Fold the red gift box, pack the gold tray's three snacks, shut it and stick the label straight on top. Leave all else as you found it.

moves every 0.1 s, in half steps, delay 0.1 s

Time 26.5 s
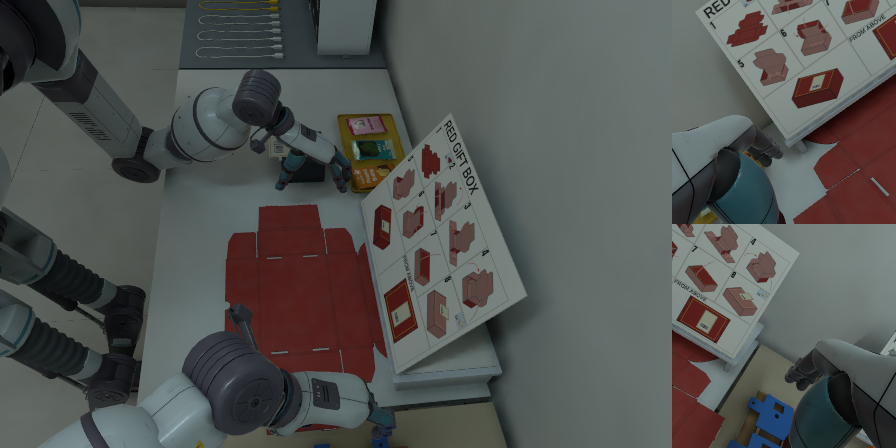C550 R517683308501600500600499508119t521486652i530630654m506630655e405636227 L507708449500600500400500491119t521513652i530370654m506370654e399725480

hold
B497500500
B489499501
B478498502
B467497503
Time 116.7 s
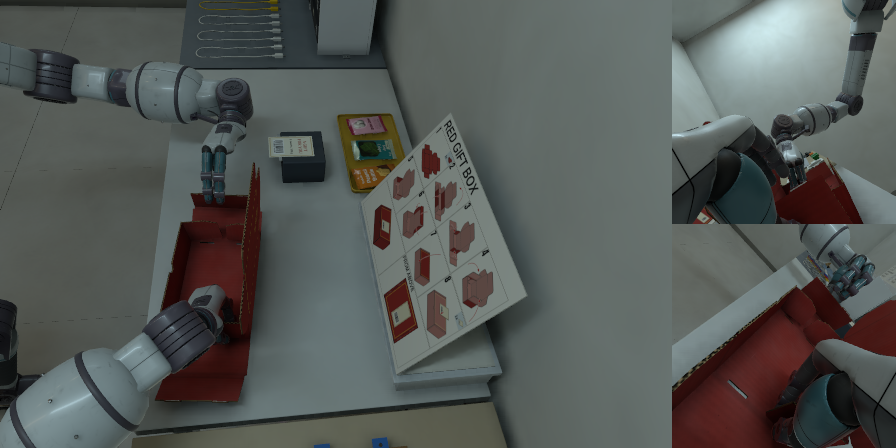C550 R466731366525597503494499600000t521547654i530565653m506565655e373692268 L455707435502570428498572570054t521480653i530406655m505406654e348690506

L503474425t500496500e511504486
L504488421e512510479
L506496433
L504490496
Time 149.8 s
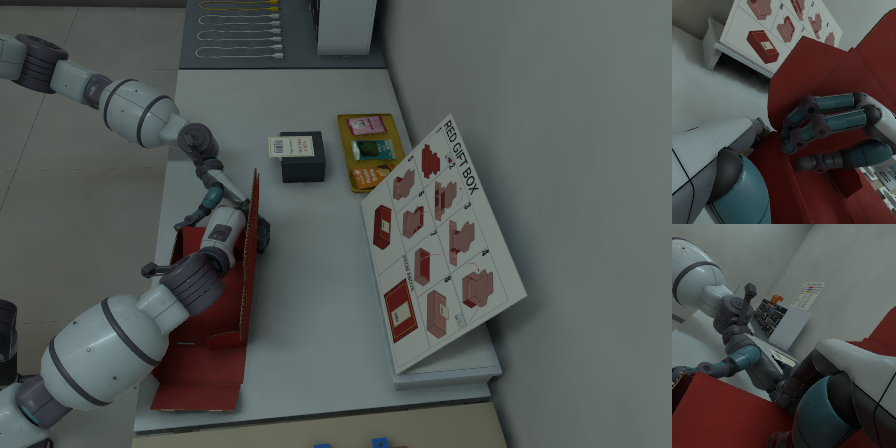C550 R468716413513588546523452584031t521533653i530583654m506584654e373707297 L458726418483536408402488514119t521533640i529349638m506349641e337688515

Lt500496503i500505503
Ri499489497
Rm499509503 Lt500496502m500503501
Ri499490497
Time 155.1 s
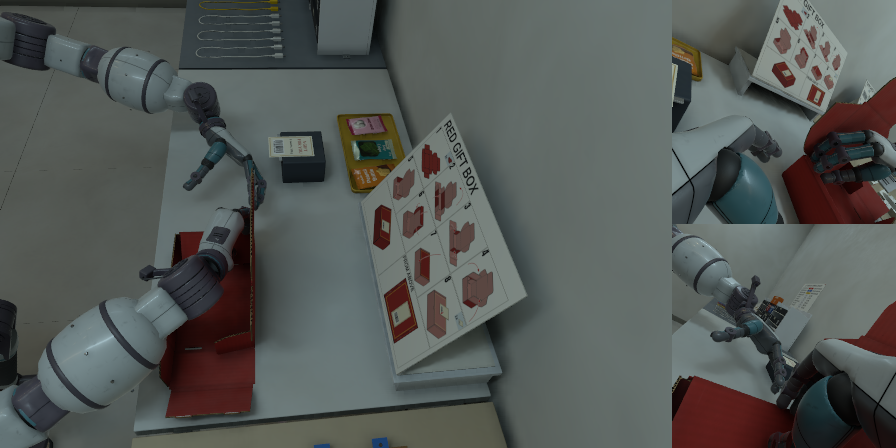C550 R467716412513587547523451584031t521532653i529582654m506584654e372707296 L456718446482536408402488514119t523516651i529369653m506365653e330680525

hold
Lt499500500
hold
hold
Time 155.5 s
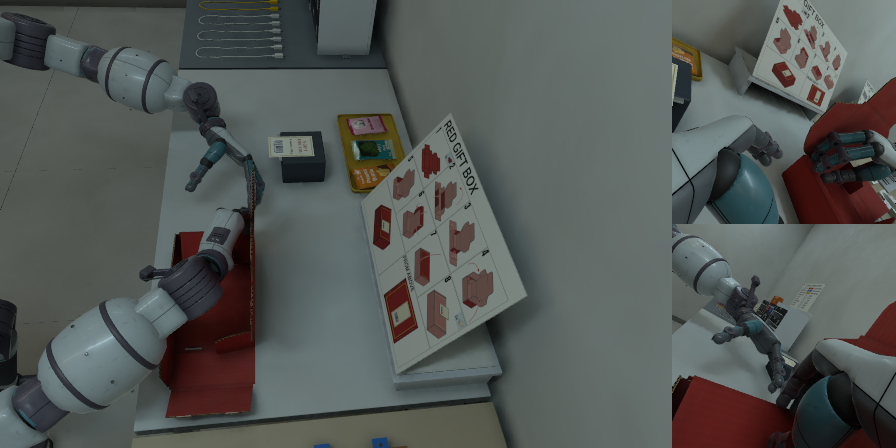C550 R468716412513587547523451584031t521532653i530583654m506584654e372707296 L456718446482536408402488514119t521514651i529370653m506369654e331680525

Ri500494499
Ri500495499
hold
Rm499500501
Ri499495499
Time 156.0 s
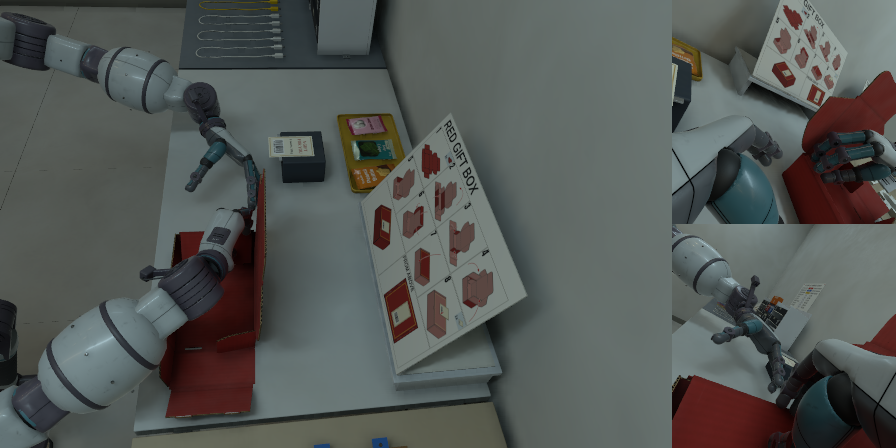C550 R468716412513587547523451584031t521532653i530583654m506584654e372707296 L456718446482536408402488514119t521514652i529370653m506369654e330680525

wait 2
Rm500500501
Lt500495501i500504501m500501500
Rm501500501 L503492503506510491500t500490501i500509501m500505500
L502474507514522477500t500487501i500511501m500508500
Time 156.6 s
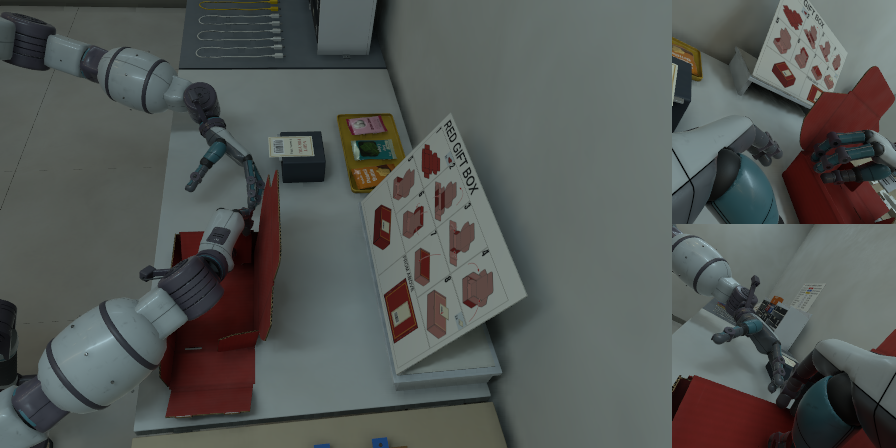C550 R468716412513587547523451584031t521532653i530583654m505583655e372707296 L456718446482536408402488514119t521513652i529371653m506369654e330680525

L503464508518530470500t500488501i501511500m500510500
Ri499495499 L500464508519532469500t500489500i501510500m500510500
Rm500501500 L497466506519532469500t500489500i500510500m500511500
Ri499496499 L497468503519532469500t500488500i500511500m500511500
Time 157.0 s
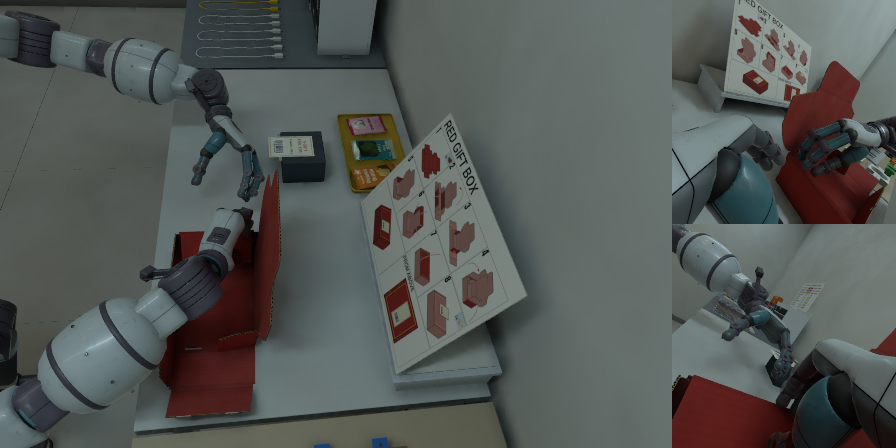C550 R468716412513587547523451584031t521532653i530583654m506583655e372707296 L455711448474551418406505533094t521497653i530386654m506380654e335678525

L496472499521534470500t500488500i500511500m500511500
L496476496521534470500t500489500i500511500m500511500e528478502
L494482492519532469500t500497500i500505500m500511500e524480501
L491488486519532469500t500498500i500505500m500511500e521486498
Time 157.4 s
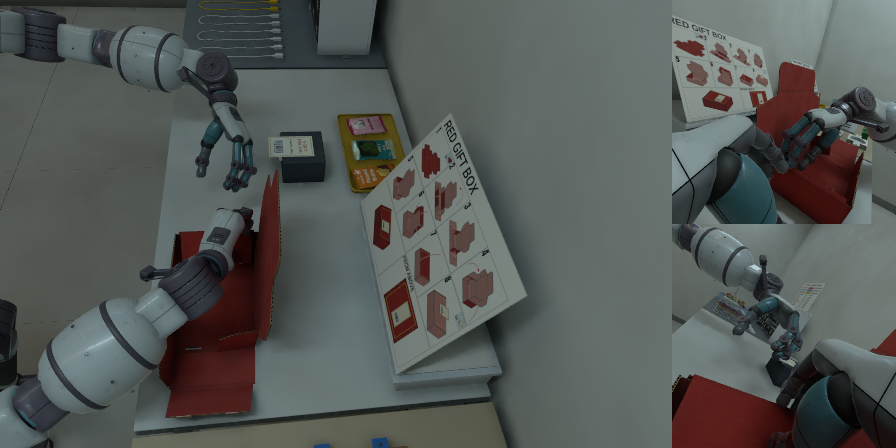C550 R468716412513587547523451584032t521533653i530584654m506584654e372707296 L453705448471572437422520559063t521482653i530401654m506396654e342673525

L490490482519532469500t500498500i500504500m500505500
Ri500494500m501499501 L490496479519532469500m500504500
L490498476519532469500t500501500i500500501m499500500
L487500473518532470500t500493500i500505500m500504500
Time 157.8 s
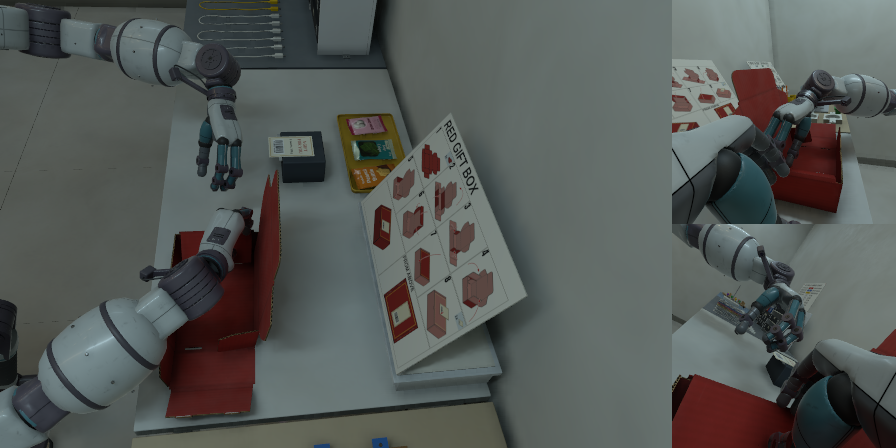C550 R468716412513587547523451584032t521533653i530585655m506585655e372707296 L450704445478587456445526579055t521480653i530405654m506404654e345671524

Rm500499500 L487500473518532470500t500499500i500501500m500501500
Ri499493498 L487500473519532469500t500495500i500504499m500502500
Rm500499499 L488500463519532469500t500501500i500498500m500499500
Ri499492498 L491502446518530473500e524494490
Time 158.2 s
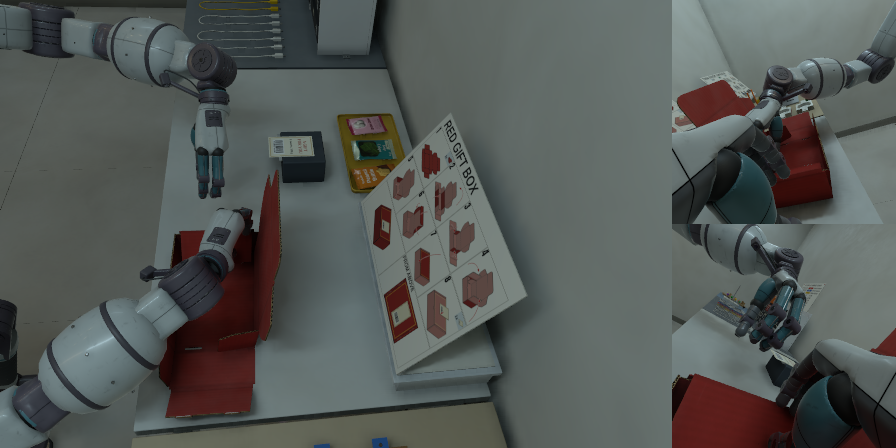C550 R468716412513587547523451584032t521532653i530585655m506584655e372707296 L447704439492596473472524593050t521477653i530408654m506406654e348670523

Ri499492498 L497506431514522480500e531500480
L507508418508514489500e536510468
Rm499501500 L513514412503506494500e540518458
L514518413e539520457
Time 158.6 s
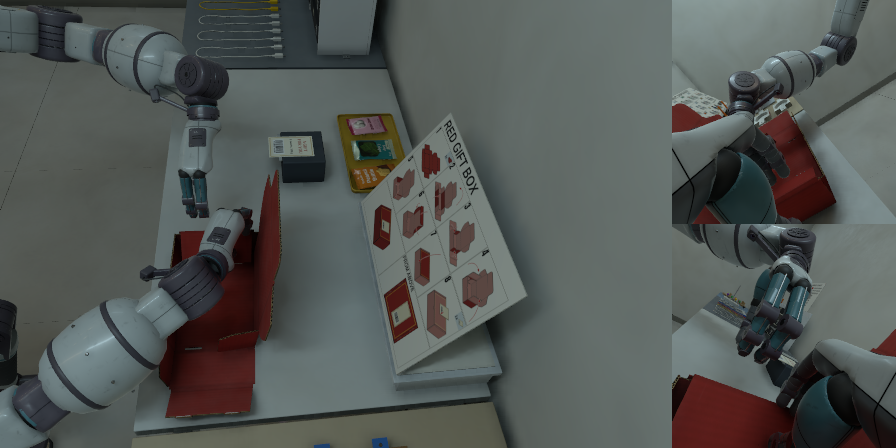C550 R468716412513587547523451584031t521532653i530584655m506583654e372707296 L448705424502598483489517598052t521478653i530406655m506405654e356672516

L513542438500500500500
Ri499492498 L512570470
L508576491
Ri499491499 L506566500
